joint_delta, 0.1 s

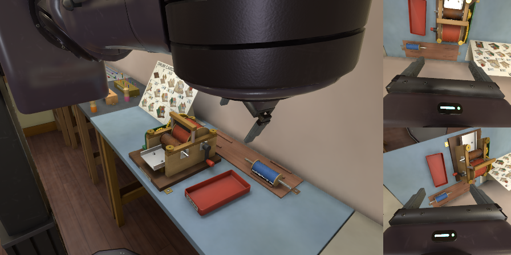R joints 38 98 -33 129 -71 23 141, 362 -294 1191, 10 39 -91, 18 90 41, 110. L joints 125 1 -113 75 -78 39 161, 512 -22 1277, 0 0 -100, 0 100 0, 110. Torso joints 914. Base. Camera -41 -611 1444, 55 67 -49, 78 -62 4

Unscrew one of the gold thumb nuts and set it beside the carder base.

R528444470504496487498500 B500500500
